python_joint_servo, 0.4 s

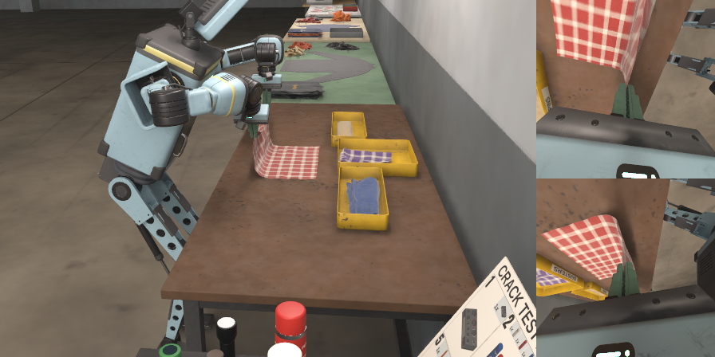R joints 137 72 -107 135 -65 60 148, 355 -192 157, 0 54 -84, -100 1 1, 2. L joints 125 40 -84 129 103 -94 -1, 360 139 167, 0 0 -100, -100 1 0, 2. Torso joints 416. Base. Camera 617 -1960 701, -11 92 -37, 99 12 -1
right.servo_j([2.394, 1.258, -1.860, 2.357, -1.142, 1.052, 2.579])
right.gripper.move(0.002)
left.servo_j([2.174, 0.705, -1.468, 2.259, 1.793, -1.649, -0.017])
left.gripper.move(0.002)
torso.move(0.416)
base.move(0.000, 0.000, 0.000)

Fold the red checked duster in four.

right.servo_j([2.368, 1.103, -1.903, 2.142, -1.068, 1.071, 2.492])
right.gripper.move(0.000)
left.servo_j([2.111, 0.705, -1.475, 2.053, 1.785, -1.644, -0.213])
left.gripper.move(0.000)
